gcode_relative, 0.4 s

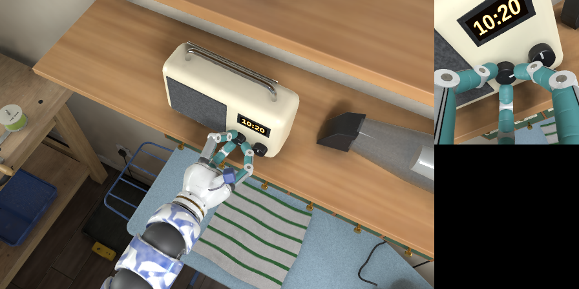R 753 66 1506, 98 -15 -15, -21 -50 -84, 21, tips 0 -20 146, 15 9 145, -16 8 146. Camera 404 -39 2179, 44 18 -88, 38 -92 0

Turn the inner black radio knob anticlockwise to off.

G91 G1 X-0.1 Y-0.2 Z0.2 A-34.1 B6.5 C3.7 S6.3
